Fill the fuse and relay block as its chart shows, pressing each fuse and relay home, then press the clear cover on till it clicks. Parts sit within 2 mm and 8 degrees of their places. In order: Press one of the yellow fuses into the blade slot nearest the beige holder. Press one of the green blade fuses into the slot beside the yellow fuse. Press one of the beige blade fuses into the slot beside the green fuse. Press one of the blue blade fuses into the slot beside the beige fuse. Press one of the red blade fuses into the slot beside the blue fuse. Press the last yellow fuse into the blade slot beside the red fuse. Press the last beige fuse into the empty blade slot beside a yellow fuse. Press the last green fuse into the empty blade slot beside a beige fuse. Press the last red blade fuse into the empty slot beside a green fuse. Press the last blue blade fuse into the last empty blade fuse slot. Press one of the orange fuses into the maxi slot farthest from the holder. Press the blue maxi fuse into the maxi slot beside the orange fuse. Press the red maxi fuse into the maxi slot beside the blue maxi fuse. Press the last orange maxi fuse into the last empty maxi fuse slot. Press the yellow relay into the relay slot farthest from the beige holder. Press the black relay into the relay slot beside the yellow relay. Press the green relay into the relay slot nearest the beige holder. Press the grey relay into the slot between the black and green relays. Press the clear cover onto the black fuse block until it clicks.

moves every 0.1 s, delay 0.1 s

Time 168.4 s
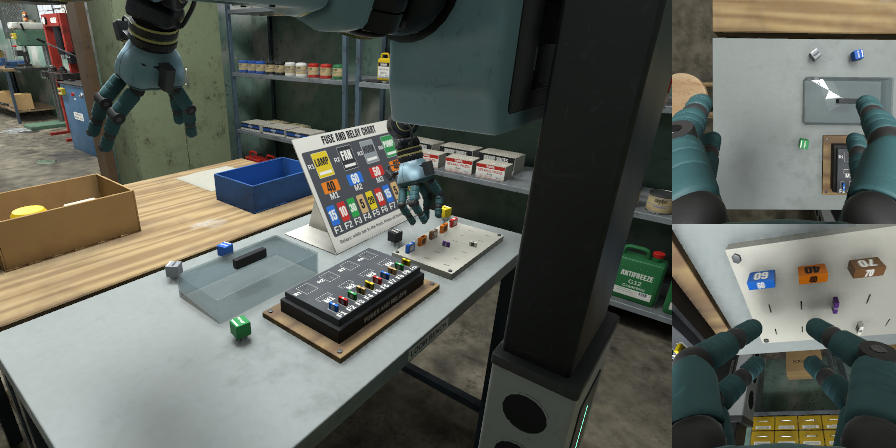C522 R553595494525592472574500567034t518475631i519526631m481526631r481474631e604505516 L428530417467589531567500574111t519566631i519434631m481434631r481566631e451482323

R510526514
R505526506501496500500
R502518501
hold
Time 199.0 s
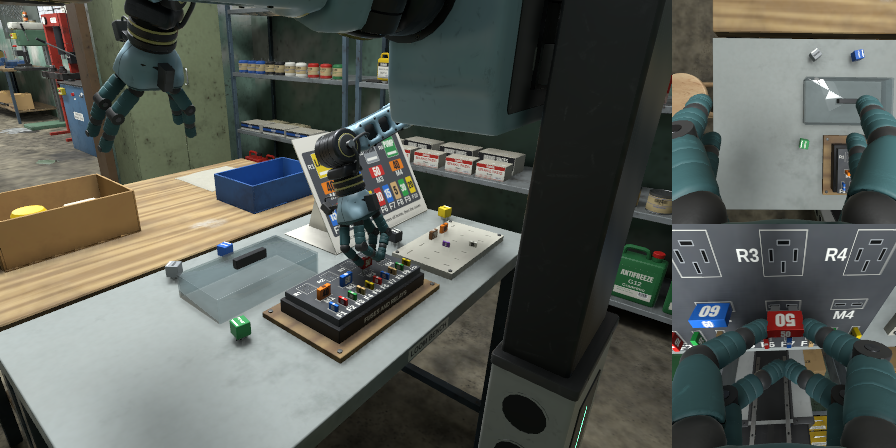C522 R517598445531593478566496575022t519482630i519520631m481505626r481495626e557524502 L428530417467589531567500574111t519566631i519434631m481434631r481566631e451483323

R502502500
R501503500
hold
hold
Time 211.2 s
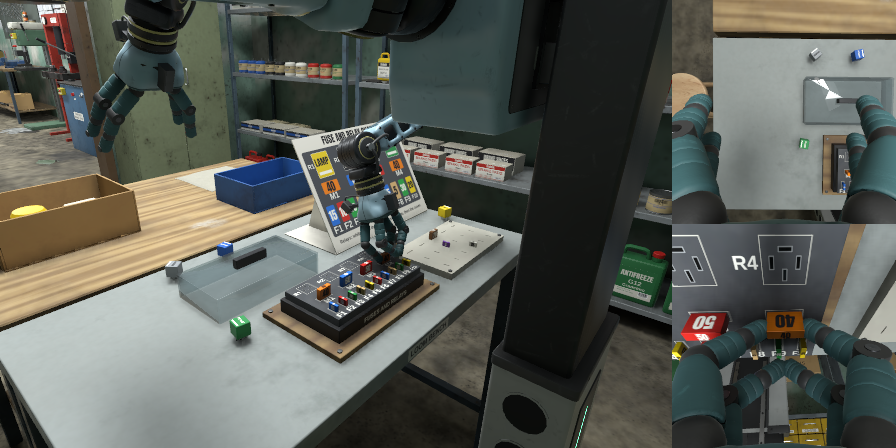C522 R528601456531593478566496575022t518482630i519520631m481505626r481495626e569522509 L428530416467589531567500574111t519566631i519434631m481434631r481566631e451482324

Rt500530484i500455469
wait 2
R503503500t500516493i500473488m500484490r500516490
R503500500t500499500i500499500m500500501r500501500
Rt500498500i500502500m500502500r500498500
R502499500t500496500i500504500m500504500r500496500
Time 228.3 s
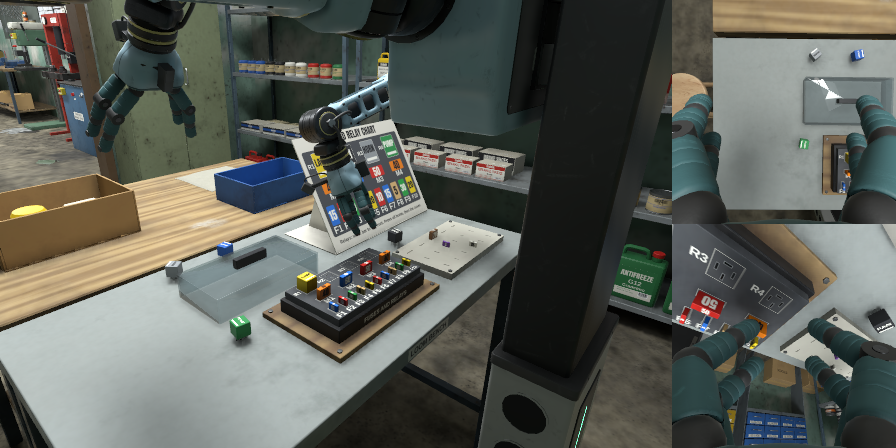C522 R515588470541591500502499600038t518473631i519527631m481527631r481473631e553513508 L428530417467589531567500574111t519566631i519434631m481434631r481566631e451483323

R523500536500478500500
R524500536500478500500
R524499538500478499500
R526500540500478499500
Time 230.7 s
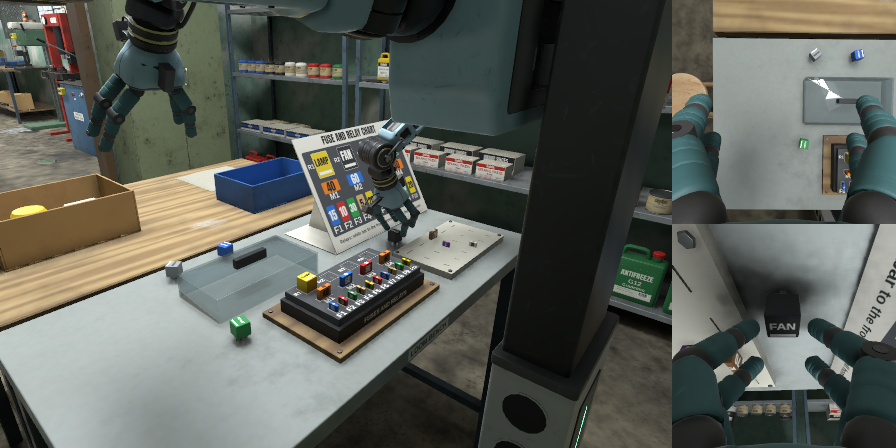C522 R540610513531591527434501575038t518473631i519527631m481527631r481473631e578509517 L428530417467589530567500574111t519566631i519434631m481434631r481566631e451483323

R501503499
hold
hold
hold
Rt500512499i500488500m500489500r500511500
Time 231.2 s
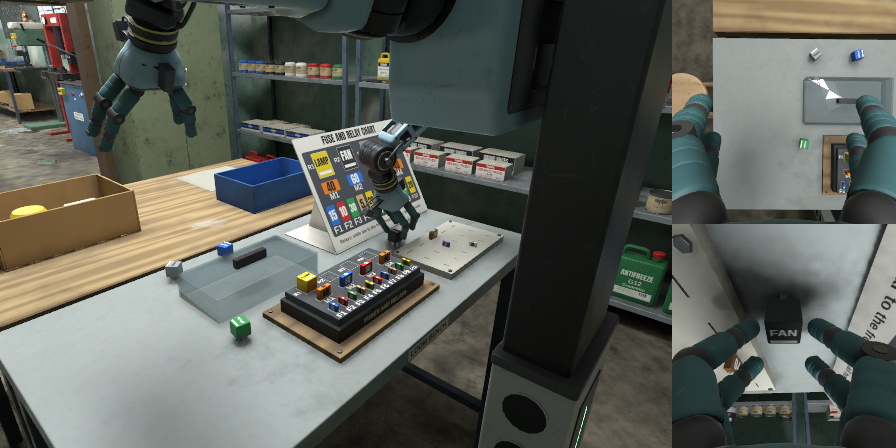C522 R540611513531591527434501575038t518473631i519527631m481527631r481473631e577510517 L428530417467589530567500574111t519566631i519434631m481434631r481566631e451483323

hold
Rt500505500i500492500m500492500r500507500
Rt500510496i500483493m500485494r500515494
Rt500524488i500463478m500468481r500533481
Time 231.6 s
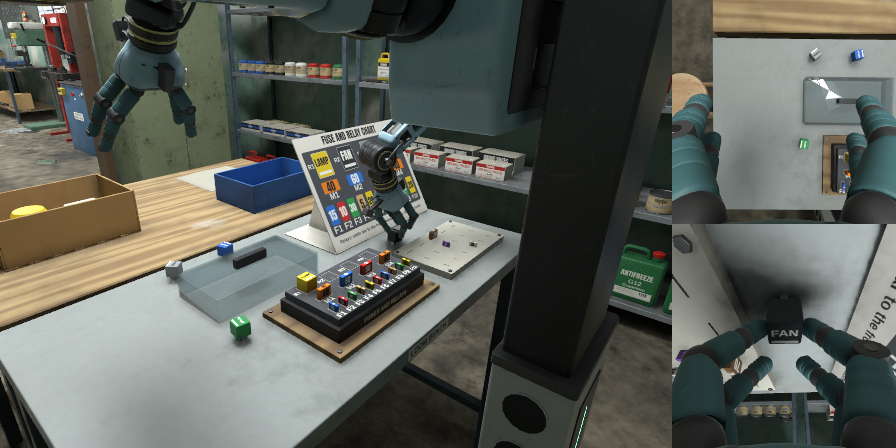C522 R540611513531591527434501575025t518480631i519521632m481518631r481482631e577510517 L428530417467589530567500574111t519566631i519434631m481434631r481566631e451483323

Rt500534479i500452463m500458467r500542466
R501494500t500532481i500455466m500470476r500531476
R501484500t501533481i500453465m500471477
R501469499500502500500t501532482i500454466m500471478r500529478
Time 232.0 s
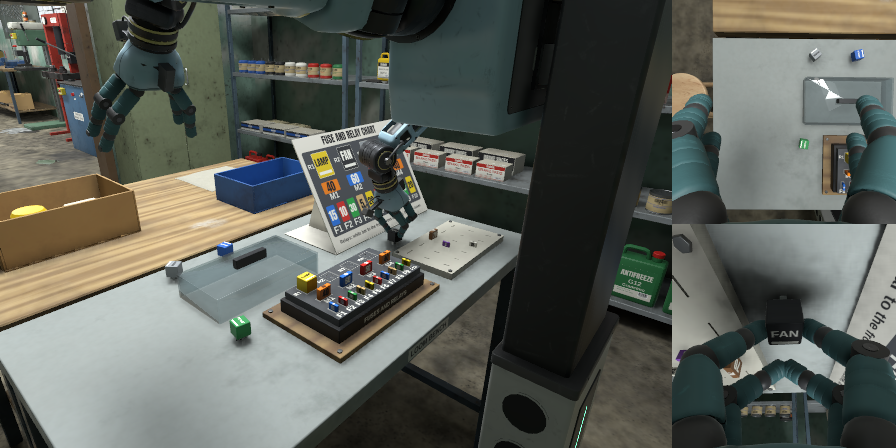C522 R540611513531591527434501575021t518482630i519519631m481505625r481496625e578510517 L428530417467589530567500574111t519566631i519434631m481434631r481566631e451483323

R501456498500505500500
R497450492500510500500
R490451481501515500500t499531483i500454467m500472479r500528478
R483461469501520499500i500455468r500528479
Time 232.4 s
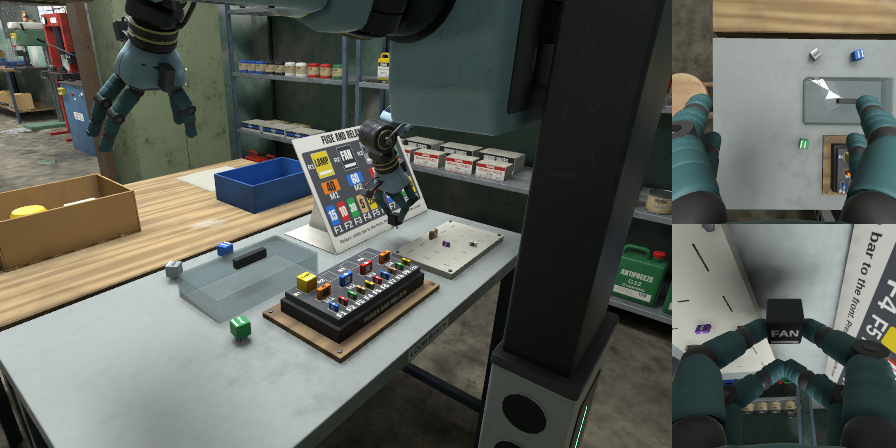C522 R540597512532592525438500578021t519482630i519519631m481505625r481496625e582503520 L428530417467589530567500574111t519566631i519434631m481434631r481566631e451483323

R478477460501522499500t499530484m500473480
R477490458500523499500t500530484i500455469r500527480
R477497459500523500500
R479499462500523500500
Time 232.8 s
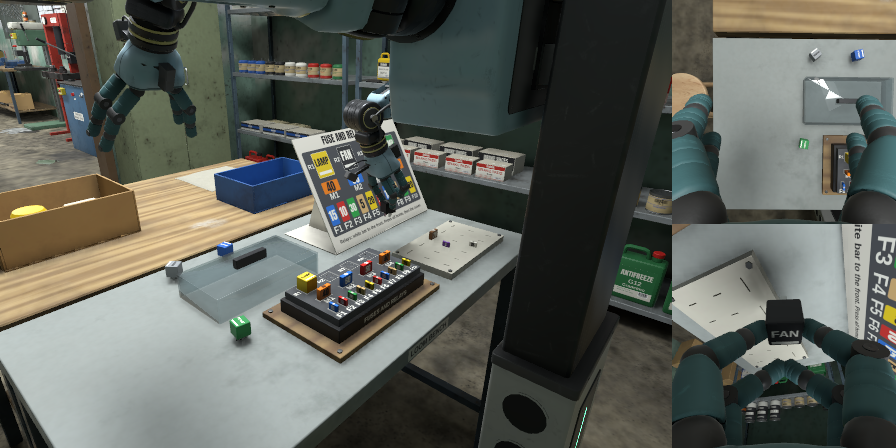C522 R533587500537591517459499591021t518482630i519519631m481505625r481496626e575503519 L428530417467589530567500574111t519566631i519434631m481434631r481566631e451483324

R481499464500523500500
R482499465500523500500t501529485i500456470m500474481r500526481
R483499466500523501500
R482500467500523501500
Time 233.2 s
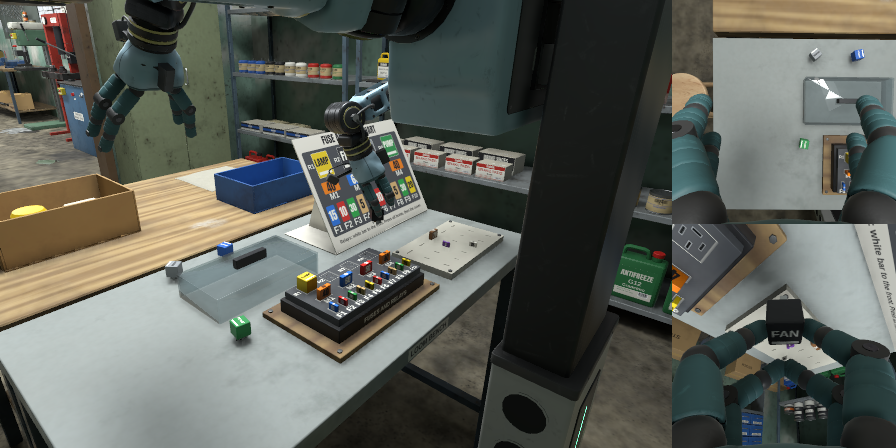C522 R526587486541591506486499599021t518482630i519519631m481505625r481495626e566508515 L428530417467589530567500574111t519566631i519434631m481434631r481566631e451483323

R483500468500523501500
R481500467500523500500
R481500466500522500500
R480499465501522501500
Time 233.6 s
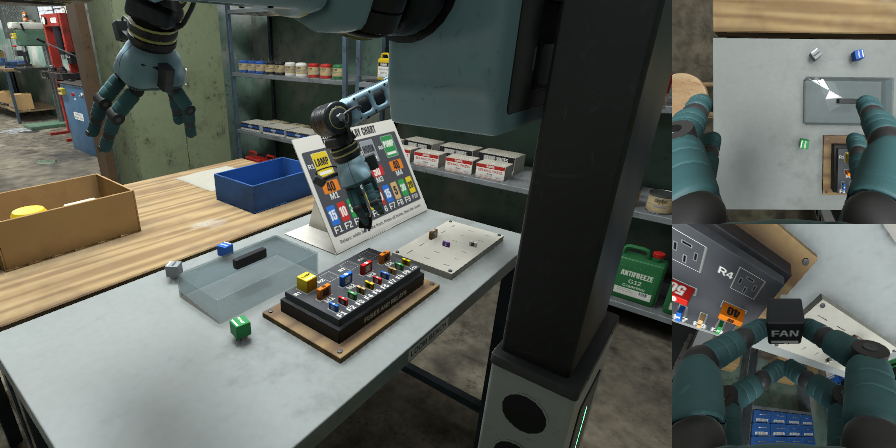C522 R519587474541591495515499599021t519482630i519519631m481505625r481495626e560512512 L428530417467589530567500574111t519566631i519434631m481434631r481566631e451483323

R479499463501522501500
R476499459501523501500
R474500455500523500500
R473501453500522500500
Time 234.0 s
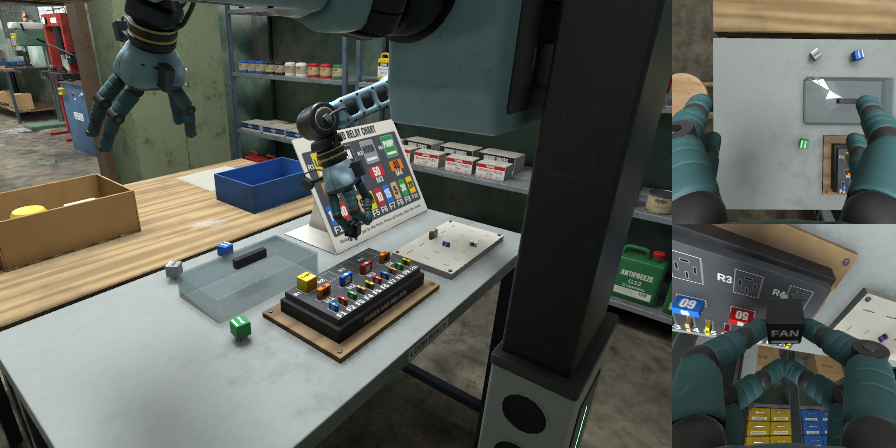C522 R511587461538591485541497591021t519482630i519519631m481505625r481495626e553516506 L428530417467589530567500574111t519566631i519434631m481434631r481566631e451483323

R474503456500519500500
R478508463500515501500
R484513474500510501500
R492518485500506501500
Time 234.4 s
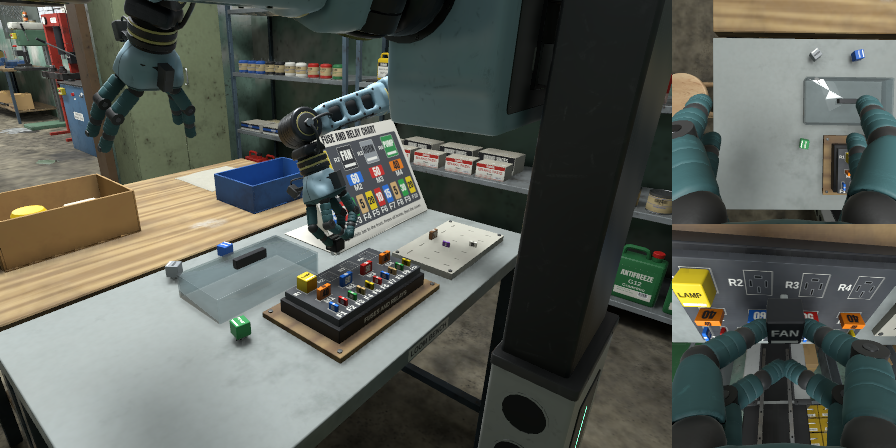C522 R501588445535591476562497578021t519482630i519519631m481505625r481495626e545520497 L428530416467589530567500574111t519566631i519434631m481434631r481566631e451483323

R497521493t499528486i501456470m500474482
R500518498
hold
R501503500
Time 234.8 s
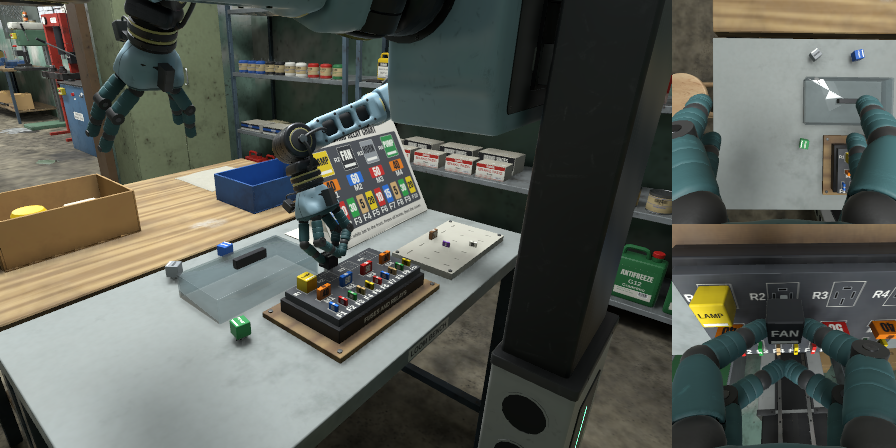C522 R498595441533591474566497575021t519482630i519519631m481505626r481495626e543523493 L428530417467589530567500574111t519566631i519434631m481434631r481566631e451482324

hold
R501500500500500501500
hold
Ri501457470
R502500500
R502502501
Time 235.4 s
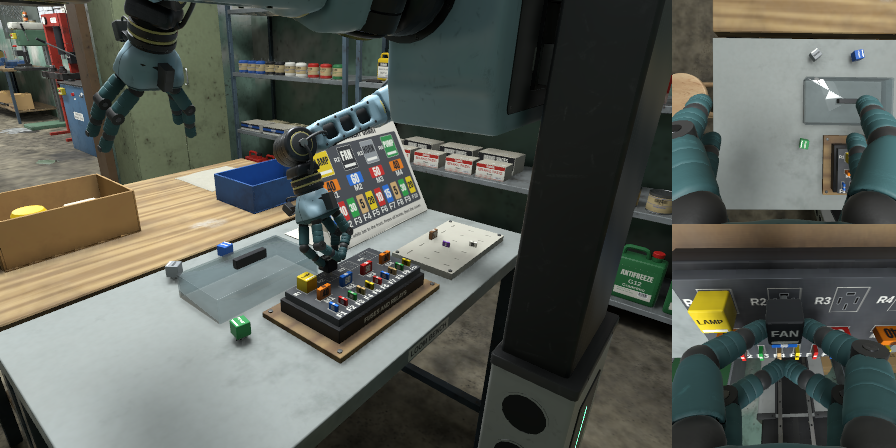C522 R498596441532591475566497575021t518482630i519519631m481505626r481495626e543523493 L428530416467589531567500574111t519566631i519434631m481434631r481566631e451483324

R503503500
R504504499
R503504499
R502503499
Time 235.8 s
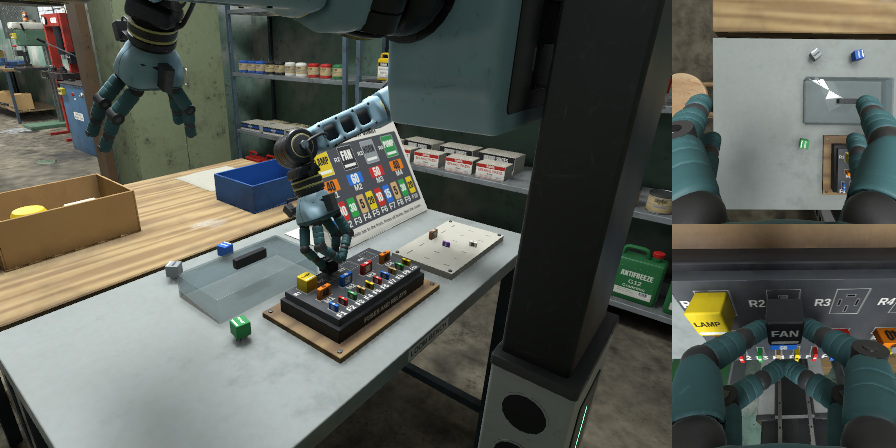C522 R498597441532591475566497575021t518482630i519519631m481505626r481495626e543523492 L428530417467589531567500574111t519566631i519434631m481434631r481566631e451483324

R501502500
R502503500i501457470r500525482
Ri501456470
Ri501456470
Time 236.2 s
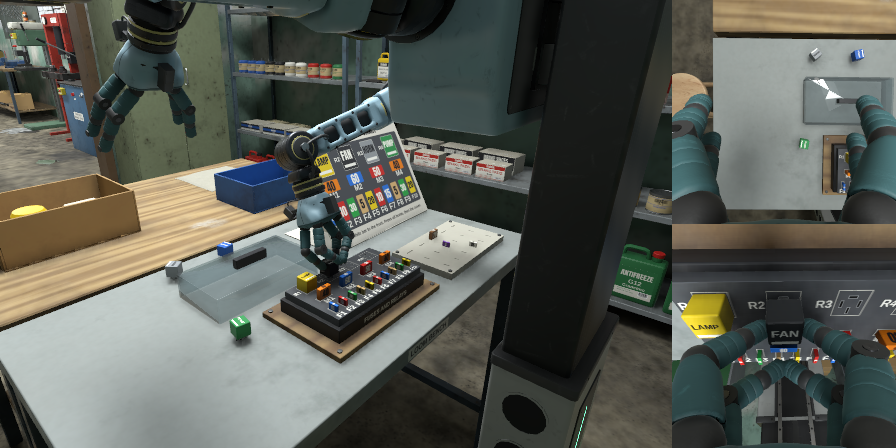C522 R498598441532591475566497575021t518482630i519519631m481505626r481495626e543524492 L428530416467589531567500574111t519566631i519434631m481434631r481566631e451482324

Ri501456470
Rt500528487i501456470
Ri501456470
Ri501457470
R501502500i501457470m500475482
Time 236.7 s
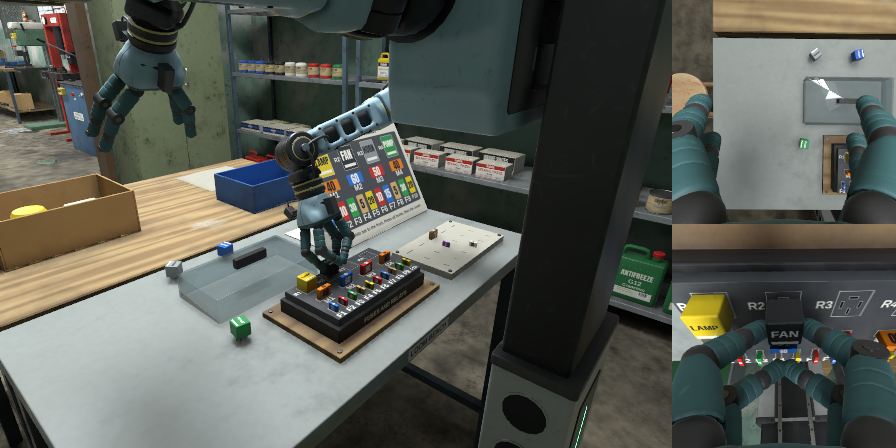C522 R498598441532591475566497575021t518482630i519519631m481505626r481495626e543524492 L428530416467589531567500574111t519566631i519434631m481434631r481566631e451482324

R501505500t501527487i501457471m500475483
R502507500i501457471
R502508500i501458471m500476483r500524483
R502509500
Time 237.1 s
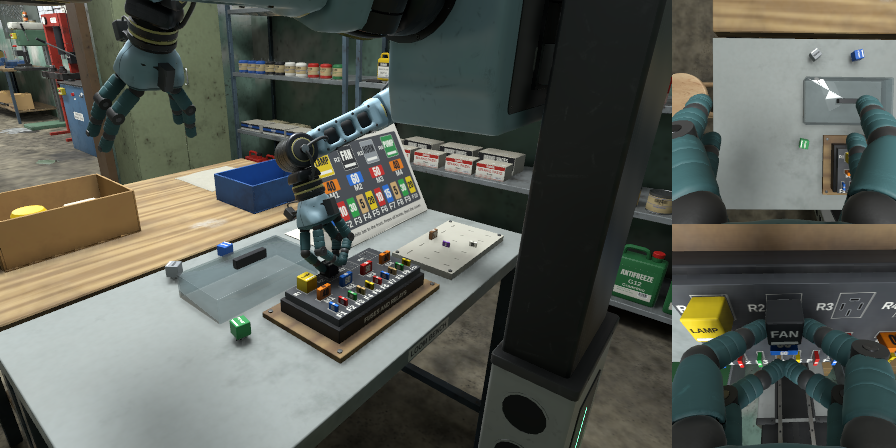C522 R498599441532591475566497575021t518482630i519519631m481505626r481495626e543524492 L428530416467589531567500574111t519566631i519434631m481434631r481566631e451482324

R502511501
R502511501t500529485i500458473m500475482r500525482
hold
Rt500529485i500457472m500474481r500526481
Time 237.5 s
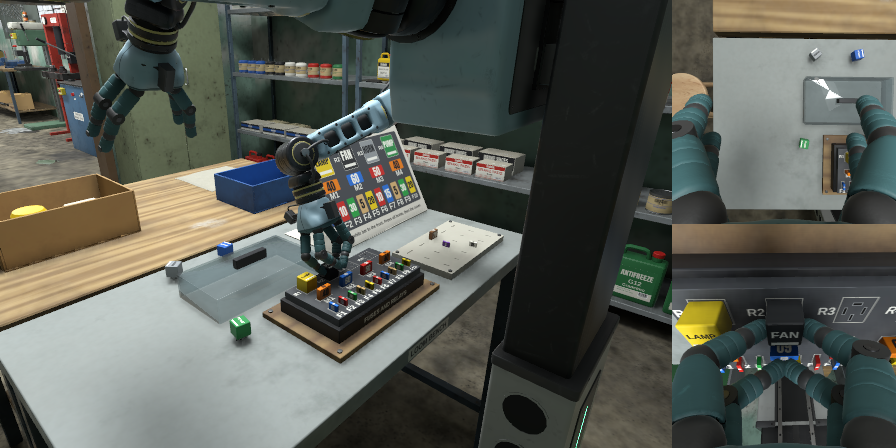C522 R498600441532591475566497575021t518482630i519519631m481505626r481495626e543525491 L428530416467589531567500574111t519566631i519434631m481434631r481566631e451482324

Rt500529484i500456470r500527480
Rt500530484m500473480
R502507501
R502505501t500516494i500474489m500485491r500515491
R502502501t501500500i500499500m500501500r500500499
R502500501t500498500i500502500m500502500r500498500
R502499501t500496500i500504500m500504500r500496500
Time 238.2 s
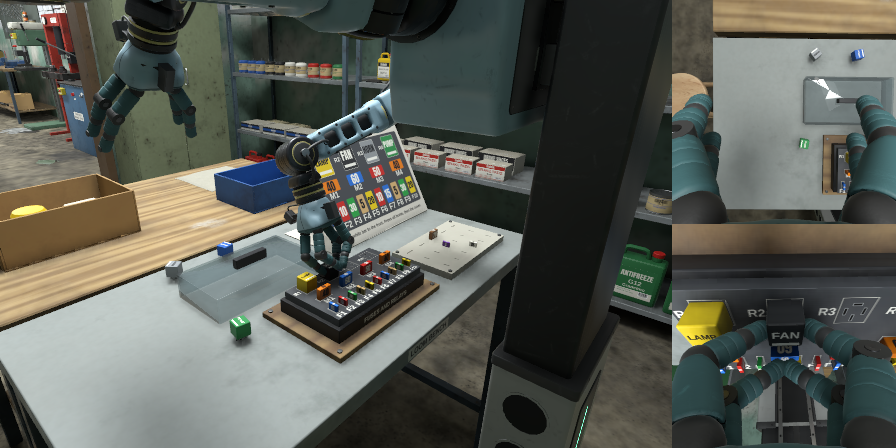C522 R498600441532591475566497575022t518482630i519520631m481506626r481495626e543525491 L428530416467589531567500574111t519566631i519434631m481434631r481566631e451482324

Rt500494500i500505500m500510502r500489502
R502497500t500493501i500505500m500513504r500486504
R502491500t501495501i500502500m500513504r500487504 L506505499t500488500i500512500m500512500r500488500
R501479500t501499501m500510503r500490503 L511517498499501499500
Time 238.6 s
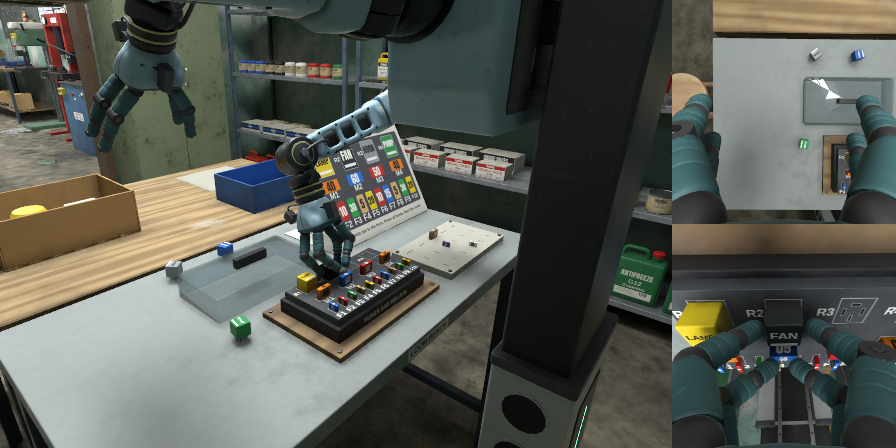C522 R498600441532591475566497575034t518476630i519525631m481514628r481486628e543525491 L428530417467589530567500574111t519566631i519434631m481434631r481566631e451483324

R505467503m500507502 L518532496497501497500t500489500i500511500m500511500r500489500
R512457509r500496501 L525543495494502493500t500489499i500510499m500510499r500490499
R523458518 L529549495490503490500t500489500i500511500m500511500r500489500
R534468527500500500500 L530551495487504487500t500489500i500511500m500511500r500489500e486498522
